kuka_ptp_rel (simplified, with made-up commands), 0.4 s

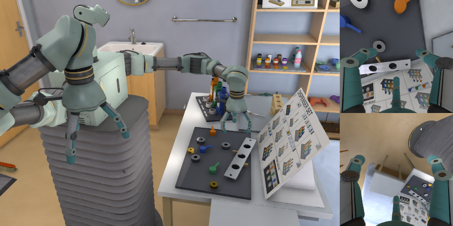R joints 169 73 -126 113 -130 165 57, 279 -419 1175, 0 0 -100, 0 100 0, 142, tips 0 -82 147, 71 41 147, -71 41 147. L joints 84 32 -81 82 -138 116 112, 584 197 898, 5 3 -100, -19 98 2, 96, tips 0 56 147, 48 -28 146, -48 -28 147. Torso joints 318. Base. Camera 634 -894 1537, -27 84 -47, 95 30 -2

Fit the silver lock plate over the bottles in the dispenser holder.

R: PTP_REL {A1 0.01, A2 -0.01, A3 0.05, A4 0.05, A5 0.03, A6 0.03, A7 0.05}
L: PTP_REL {A1 -2.59, A2 -11.73, A3 0.51, A4 -12.48, A5 -0.72, A6 -1.79, A7 5.06}
L: GRIP(95.9)
